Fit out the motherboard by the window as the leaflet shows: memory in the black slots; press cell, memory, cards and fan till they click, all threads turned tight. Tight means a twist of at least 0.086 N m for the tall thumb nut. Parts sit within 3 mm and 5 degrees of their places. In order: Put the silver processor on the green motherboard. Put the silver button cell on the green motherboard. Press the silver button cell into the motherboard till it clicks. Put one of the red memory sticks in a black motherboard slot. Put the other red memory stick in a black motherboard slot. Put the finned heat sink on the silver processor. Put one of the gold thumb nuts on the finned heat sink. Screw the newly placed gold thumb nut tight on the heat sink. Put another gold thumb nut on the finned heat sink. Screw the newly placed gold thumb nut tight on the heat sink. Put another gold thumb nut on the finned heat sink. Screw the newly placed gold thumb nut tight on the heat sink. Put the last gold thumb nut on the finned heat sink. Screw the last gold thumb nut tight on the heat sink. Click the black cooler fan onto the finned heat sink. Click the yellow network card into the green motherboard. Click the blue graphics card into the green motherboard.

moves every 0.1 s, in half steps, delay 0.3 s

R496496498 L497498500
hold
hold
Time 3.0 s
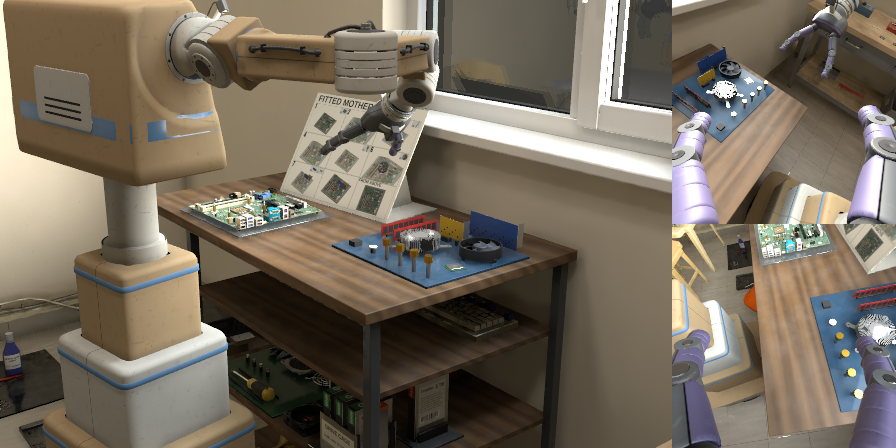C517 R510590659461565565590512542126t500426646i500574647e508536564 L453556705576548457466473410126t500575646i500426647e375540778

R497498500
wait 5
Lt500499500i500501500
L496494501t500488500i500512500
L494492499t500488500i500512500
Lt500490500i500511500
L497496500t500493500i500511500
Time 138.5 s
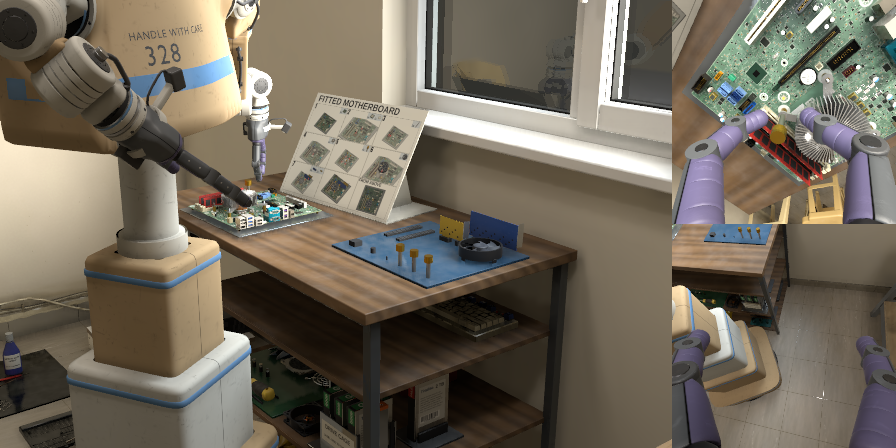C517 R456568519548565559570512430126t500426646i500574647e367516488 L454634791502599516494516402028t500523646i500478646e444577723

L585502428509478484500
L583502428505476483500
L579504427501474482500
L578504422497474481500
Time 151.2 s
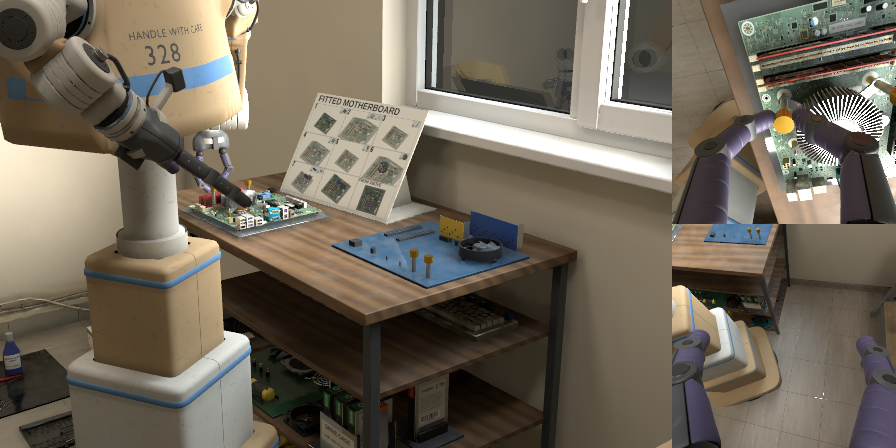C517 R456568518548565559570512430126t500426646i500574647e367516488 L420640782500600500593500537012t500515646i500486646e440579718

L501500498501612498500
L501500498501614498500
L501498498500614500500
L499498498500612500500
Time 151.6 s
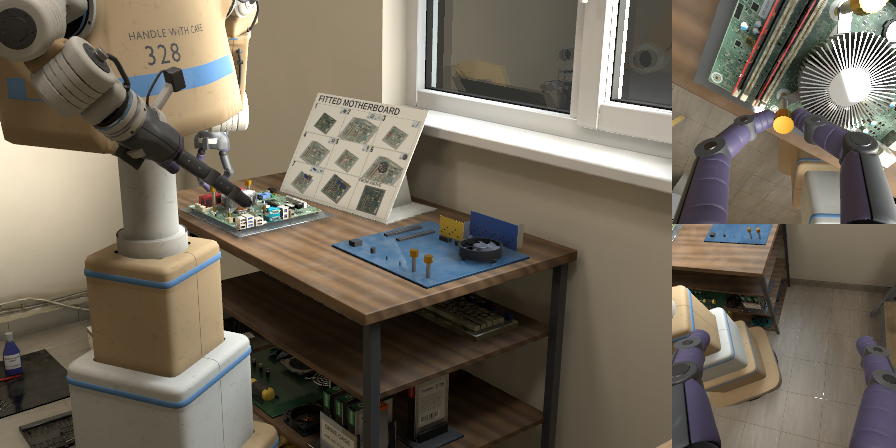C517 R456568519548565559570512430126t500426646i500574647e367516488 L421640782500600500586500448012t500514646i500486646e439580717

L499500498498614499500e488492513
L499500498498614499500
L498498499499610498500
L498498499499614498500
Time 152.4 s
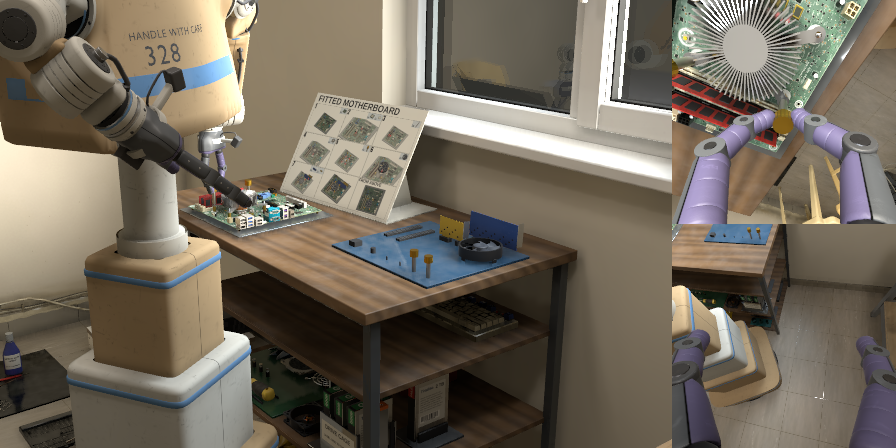C517 R456568518548565559570512430126t500426646i500574647e367516488 L421640781500600500441500419012t500514646i500485646e434577720

L498498501498614499500
L498498501498612499500
L499498502498610499500
L500498500500602500500
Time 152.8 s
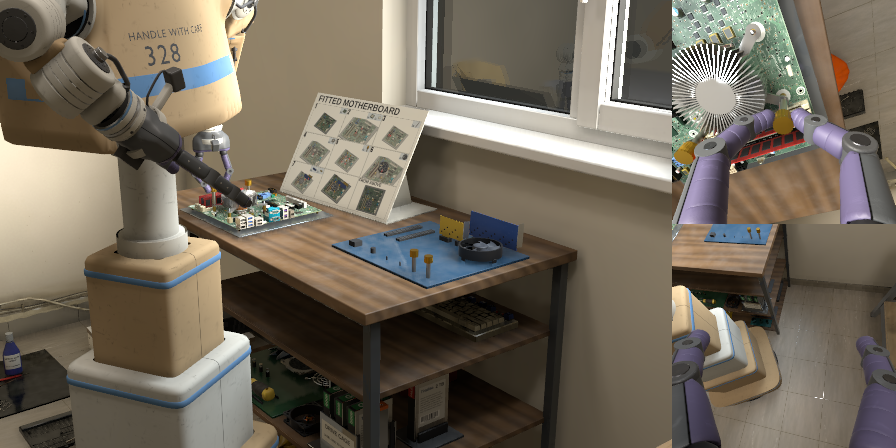C517 R456568518548565559570512430126t500426646i500574647e367516488 L420640781499600500402500479011t500514646i500486646e429574724

L500498500501588498500e479482509
L500498500499552498500
hold
L500498500500502500500
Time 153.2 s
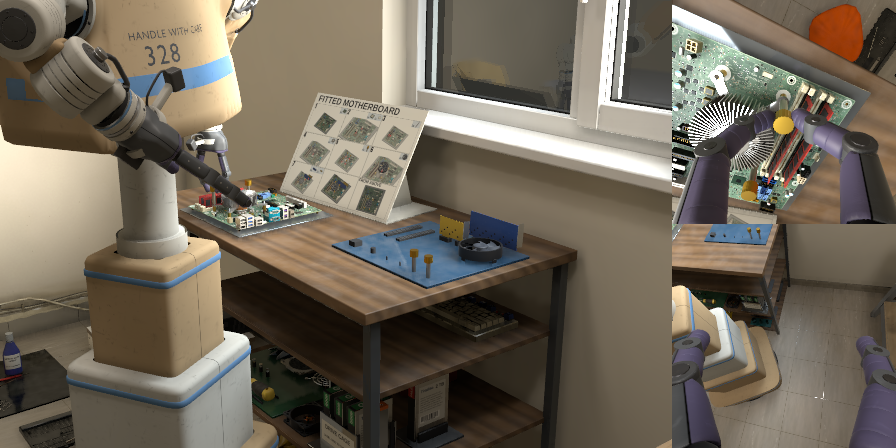C517 R456568519548565559570512430126t500426646i500574647e367516488 L420640781499600500416499554011t500514646i500486646e422568727

hold
Lt500489495i500516493
L500500500500496500500t500496498i500506498
L500500500500490500500t500501500i500499500
L501498498500466500500t500503500i500497500
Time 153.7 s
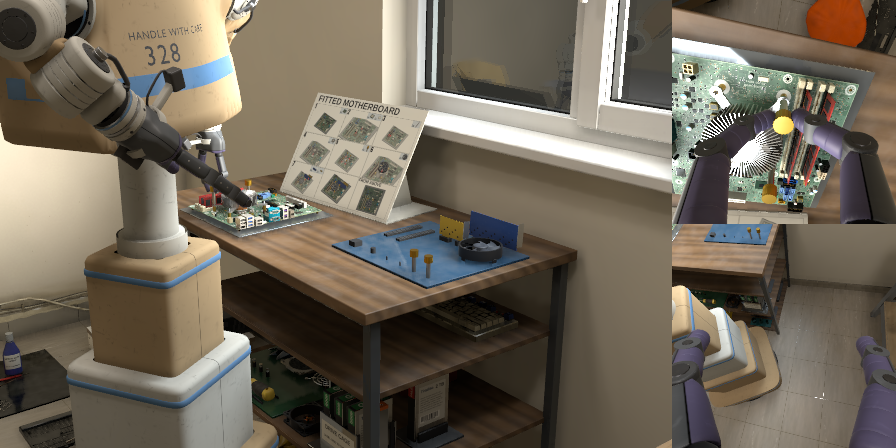C517 R456568519548565559570512430126t500426646i500574647e367516488 L420640781500600500425500566012t500514646i500486646e420567728

L502498501500438500500t500504500i500496500
L502498501500414500500e526520489
L502500501499398502500t500503500i500499500
L502500499499390502500i500499500
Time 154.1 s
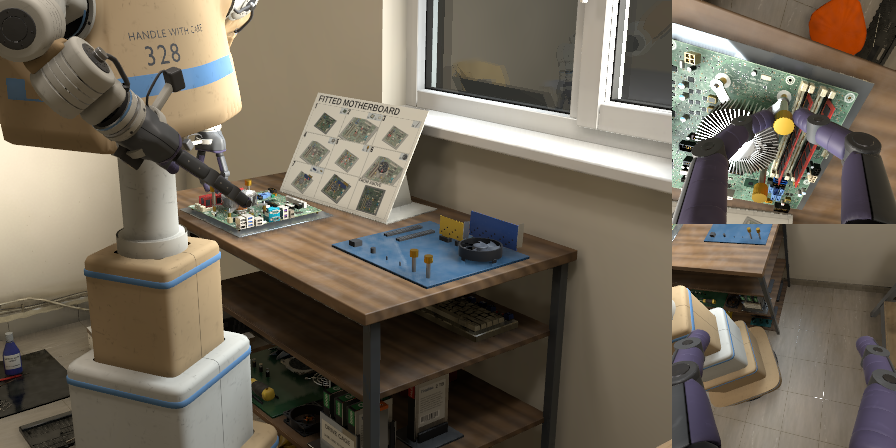C517 R456568518548565559570512430126t500426646i500574647e367516488 L420640781500600500411500545018t500517646i500483646e421568727

L502498501499386502500
L502498501500388500500
L501498502500390500500
L501498502501390502500
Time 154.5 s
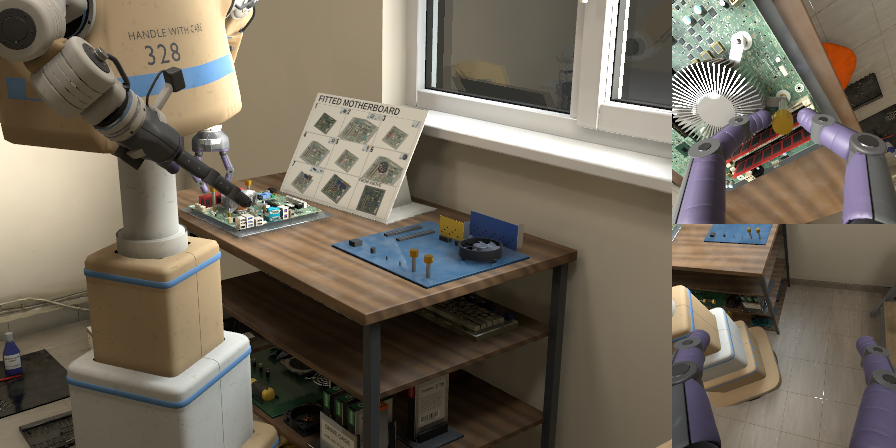C517 R456568518548565559570512430126t500426646i500574647e367516488 L420640781500600499405500469023t500520646i500481646e428573724

L501498502501388502500
L502500501499388502500
L500500500500388500500
L499500502502386501500
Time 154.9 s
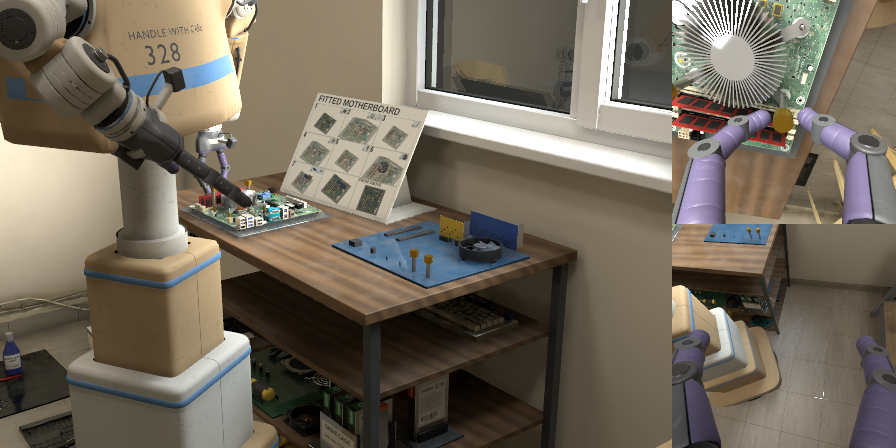C517 R456568518548565559570512430126t500426646i500574647e367516488 L421640781500600500457500410023t500520646i500481646e434577721

L499498502501388502500
L499498502499388502500
L499498502499390502500
L500500500500388500500
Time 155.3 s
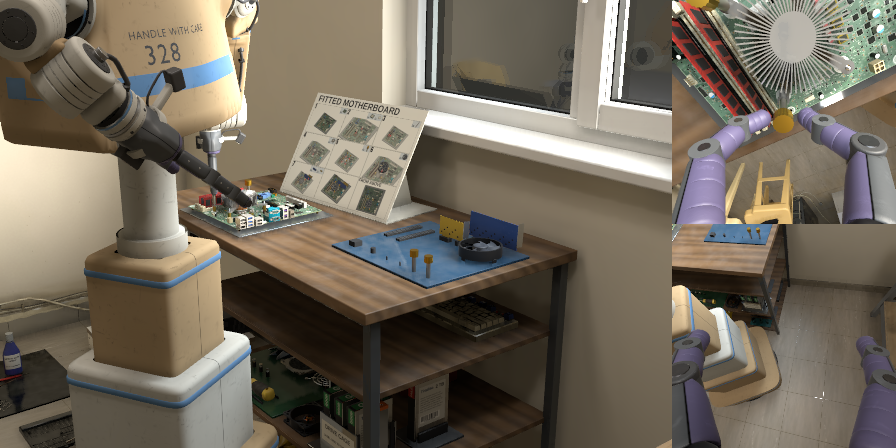C517 R456568518548565559570512430126t500426646i500574647e367516488 L421640781501600500528500404023t500520646i500481646e437579718

L500500500500388500500
L498498499499388502500
L498498501499390502500
L498498501499388502500
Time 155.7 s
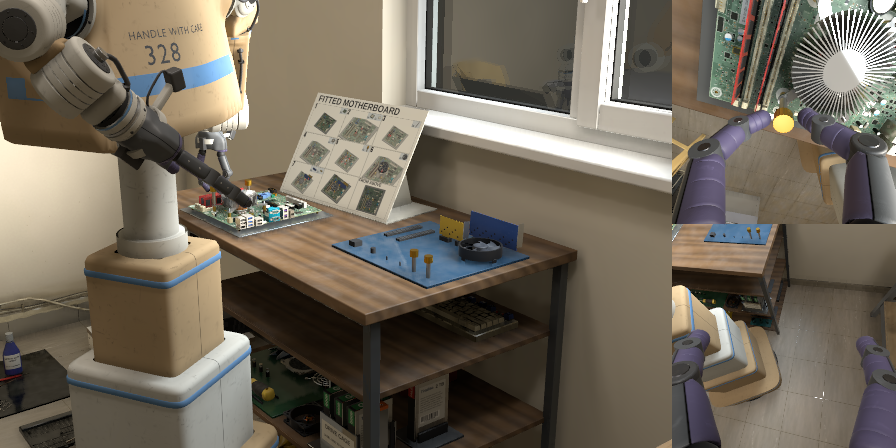C517 R456568518548565559570512430126t500426646i500574647e367516488 L421640781501600500594499465023t500520646i500481646e439580717

L500498500499386502500
L500498500499388502500
L500498500500388500500e503500505
L500498500500388500500
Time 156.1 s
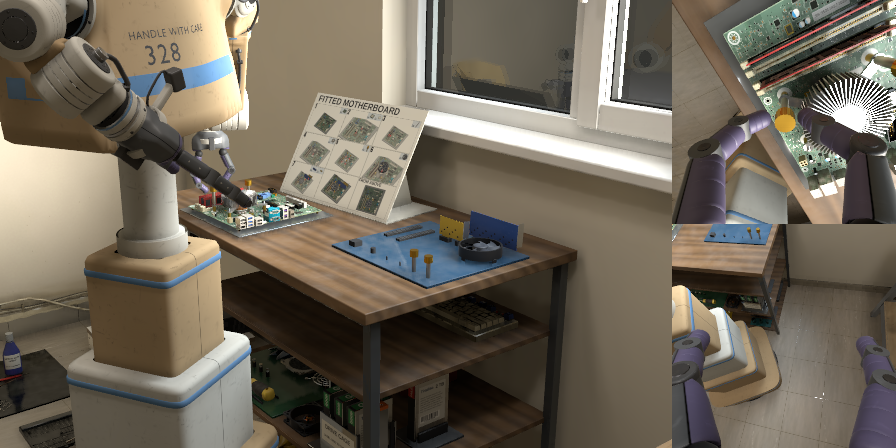C517 R456568518548565559570512430126t500426646i500574647e367516488 L420640781500600500590500544023t500520646i500481646e440579718

L500500500499388502500
L500500500499396502500
L500498500498414499500
L501498502498450499500
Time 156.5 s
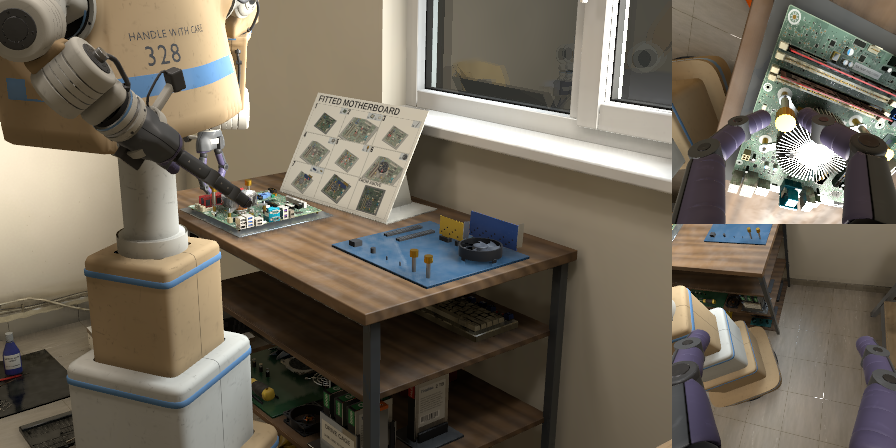C517 R456568518548565559570512430126t500426646i500574647e367516488 L420640781500600500529500596023t500520646i500481646e440579720

L500498500499482502500
L500498500499498502500
hold
hold
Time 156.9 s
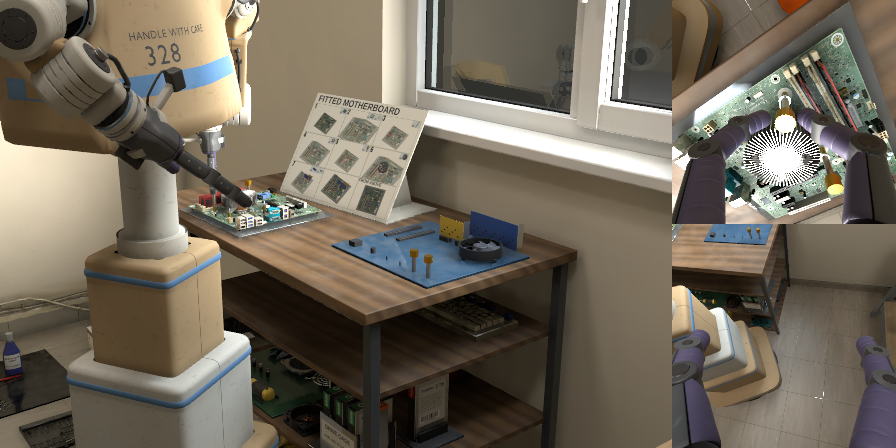C517 R456568519548565559570512430126t500426646i500574647e367516488 L420640781500600500488500599023t500520646i500481646e441577722

Lt500495500i500504500
hold
hold
Lt500501500i500504500
Li500504501
